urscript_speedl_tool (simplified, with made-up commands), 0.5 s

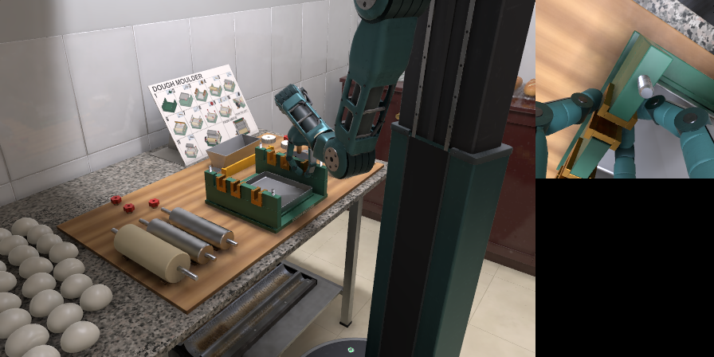R 102 550 1163, 2 100 2, -63 3 -78, 22, tips 0 -31 154, 12 7 153, -12 7 153. Base. Camera 644, -1 44 90, 100 1 0

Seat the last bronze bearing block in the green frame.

speedl(in_tool([0.001, -0.001, -0.046, 0.00, 0.00, 0.00]), a=5)
rq_move(207)
set_thumb([0.000, -0.037, 0.013])
set_index([0.013, 0.008, 0.003])
set_middle([-0.013, 0.007, 0.003])
set_base([0.000, 0.000, 0.000])
